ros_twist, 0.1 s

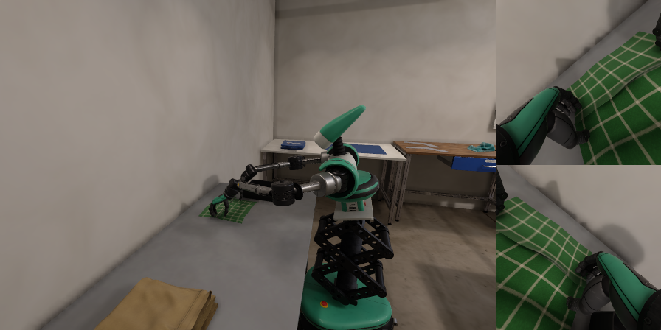R 686 70 20, 1 1 -100, 100 8 1, 51, tips 15 14 124, 21 80 125, 4 80 126, -12 80 122, -27 83 110. L 672 291 22, 2 1 -100, -100 -9 -2, 45, tips 15 -17 124, 21 -77 125, 4 -77 125, -13 -77 121, -27 -79 110. Base. Camera 23 1377 681, 38 -88 -29, -92 -40 -1

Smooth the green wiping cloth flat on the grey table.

right_twist: {linear: {x: 0.007, y: 0.001, z: -0.001}, angular: {x: 0.00, y: 0.00, z: 0.00}}
right_gripper: {position: 0.051}
right_thumb: {thumb_x: 0.000, thumb_y: 0.000, thumb_z: 0.000}
right_index: {index_x: 0.000, index_y: 0.000, index_z: 0.000}
right_middle: {middle_x: 0.000, middle_y: 0.000, middle_z: 0.000}
right_ring: {ring_x: 0.000, ring_y: 0.000, ring_z: 0.000}
right_little: {little_x: 0.000, little_y: 0.000, little_z: 0.000}
left_twist: {linear: {x: 0.000, y: 0.000, z: 0.000}, angular: {x: 0.00, y: 0.00, z: 0.00}}
left_gripper: {position: 0.045}
left_thumb: {thumb_x: 0.000, thumb_y: 0.000, thumb_z: 0.000}
left_index: {index_x: 0.000, index_y: 0.000, index_z: 0.000}
left_middle: {middle_x: 0.000, middle_y: 0.000, middle_z: 0.000}
left_ring: {ring_x: 0.000, ring_y: 0.000, ring_z: 0.000}
left_little: {little_x: 0.000, little_y: 0.000, little_z: 0.000}
cmd_vel: {linear: {x: 0.000, y: 0.000}, angular: {z: 0.00}}
